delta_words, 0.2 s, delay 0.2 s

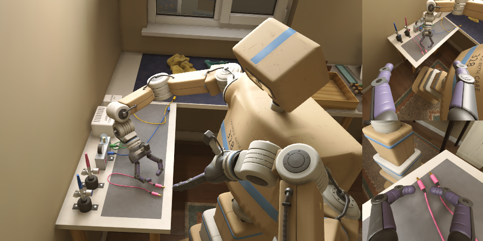R -50 909 754, 56 62 -55, -70 0 -72, 27, tips 0 -22 130, 0 22 131. L 75 556 501, -41 71 57, 69 -18 71, 126, tips 0 75 146, 0 -74 147. Base. Camera 945, 4 63 78, 100 -6 0

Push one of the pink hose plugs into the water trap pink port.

R right 6 down 7 near 6 tipaway 0i500500500 L tipaway 0
